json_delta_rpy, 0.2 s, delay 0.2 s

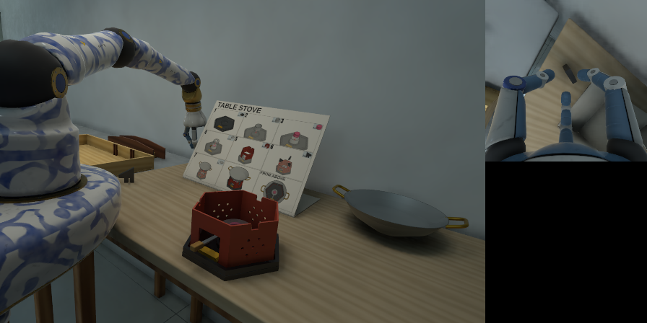R 743 64 76, 24 -7 -97, -18 -98 3, 42, tips 0 -29 146, 25 15 147, -25 14 146. Base. Camera -244 -469 312, 92 32 -24, 35 -93 10

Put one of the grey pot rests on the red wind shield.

{"arm": {"position": {"x": 1.5, "y": -1.4, "z": -13.4}}}
